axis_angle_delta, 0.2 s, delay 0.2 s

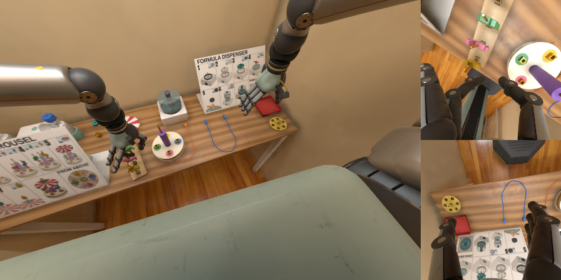R 458 -322 267, 0 0 -100, 0 100 0, 126, tips 0 -75 145, 23 74 147, 0 74 147, -23 74 147. L 452 206 151, -6 7 -100, 57 -82 -9, 23, tips 0 23 144, 23 -100 132, 0 -18 146, -23 -101 130. Base. Camera 120 -19 669, 50 -14 -86, -27 -96 0

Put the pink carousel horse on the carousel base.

left position: 0.9 3.4 -0.6; gripper: 2.6; thumb: 0.0 -0.1 0.0; index: 0.0 -0.4 -0.4; middle: 0.0 -0.3 0.1; ring: 0.0 -0.2 -0.2
base: 0.0 0.0 0.0
